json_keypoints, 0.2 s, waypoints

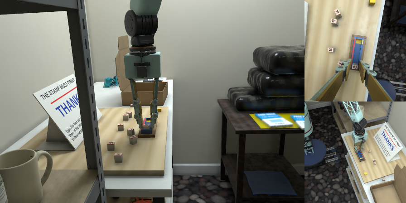R 515 -636 70, 0 0 -100, -100 -2 0, 30. Base. Camera 400 250 400, 10 -96 -28, -100 -9 -5
{"arm": {"points": [514.3, -636.6, 189.5, 539.5, -635.9, 69.5, 489.6, -636.9, 69.5]}, "base": [0.0, 0.0, 0.000]}

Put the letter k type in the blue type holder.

{"arm": {"points": [516.9, -636.9, 209.4, 539.9, -642.6, 89.1, 490.0, -640.3, 89.9]}, "base": [-0.5, 0.0, 0.000]}
